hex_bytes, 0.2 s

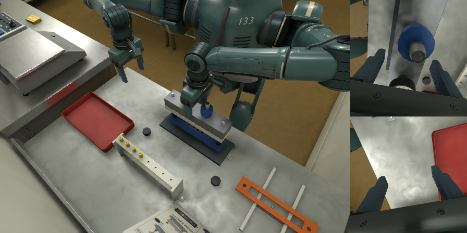R -187 507 574, 0 100 0, -63 0 -77, 74. L 41 546 429, 0 100 0, -63 0 -78, 76. Base. Camera 730, -5 81 59, 100 6 0

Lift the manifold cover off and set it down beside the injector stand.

8008008008008008005368007F98818008008004F7800800800
